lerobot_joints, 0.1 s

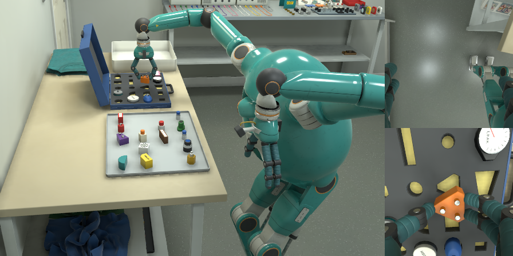R joints 69 110 -59 84 -70 82 3, 408 -599 85, -2 0 -100, -99 15 2, 35, tips 0 -26 145, 12 26 147, -12 26 146. L joints 73 128 -39 120 -56 90 -67, 325 425 211, 1 0 -100, 0 -100 0, 126, tips 0 75 145, 12 -74 147, -12 -74 147. Torso joints 419. Base. Camera 812 1285 827, -29 -84 -46, -95 31 4
{"right_j1.pos": 69.0, "right_j2.pos": 110.3, "right_j3.pos": -59.0, "right_j4.pos": 83.9, "right_j5.pos": -70.4, "right_j6.pos": 81.6, "right_j7.pos": 3.2, "right_grip.pos": 28, "right_thumb_x.pos": 0.0, "right_thumb_y.pos": -25.8, "right_thumb_z.pos": 145.4, "right_index_x.pos": 11.5, "right_index_y.pos": 26.2, "right_index_z.pos": 146.6, "right_middle_x.pos": -11.5, "right_middle_y.pos": 26.2, "right_middle_z.pos": 146.4, "left_j1.pos": 73.0, "left_j2.pos": 128.4, "left_j3.pos": -38.8, "left_j4.pos": 119.8, "left_j5.pos": -56.5, "left_j6.pos": 90.0, "left_j7.pos": -67.2, "left_grip.pos": 100, "left_thumb_x.pos": 0.0, "left_thumb_y.pos": 75.1, "left_thumb_z.pos": 145.4, "left_index_x.pos": 11.5, "left_index_y.pos": -74.1, "left_index_z.pos": 146.5, "left_middle_x.pos": -11.5, "left_middle_y.pos": -74.1, "left_middle_z.pos": 146.5, "t1.pos": 419.4, "forward.pos": 0.0, "left.pos": 0.0, "turn_left.pos": 0.0}

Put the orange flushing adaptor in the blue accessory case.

{"right_j1.pos": 67.3, "right_j2.pos": 109.6, "right_j3.pos": -60.2, "right_j4.pos": 82.8, "right_j5.pos": -70.4, "right_j6.pos": 78.6, "right_j7.pos": 2.0, "right_grip.pos": 16, "right_thumb_x.pos": 0.0, "right_thumb_y.pos": -17.2, "right_thumb_z.pos": 142.5, "right_index_x.pos": 11.5, "right_index_y.pos": 18.5, "right_index_z.pos": 144.8, "right_middle_x.pos": -11.5, "right_middle_y.pos": 19.6, "right_middle_z.pos": 144.7, "left_j1.pos": 73.0, "left_j2.pos": 128.4, "left_j3.pos": -38.8, "left_j4.pos": 119.8, "left_j5.pos": -56.5, "left_j6.pos": 90.0, "left_j7.pos": -67.2, "left_grip.pos": 100, "left_thumb_x.pos": 0.0, "left_thumb_y.pos": 75.2, "left_thumb_z.pos": 145.4, "left_index_x.pos": 11.5, "left_index_y.pos": -74.1, "left_index_z.pos": 146.5, "left_middle_x.pos": -11.5, "left_middle_y.pos": -74.1, "left_middle_z.pos": 146.5, "t1.pos": 419.4, "forward.pos": 0.0, "left.pos": 0.0, "turn_left.pos": 0.0}
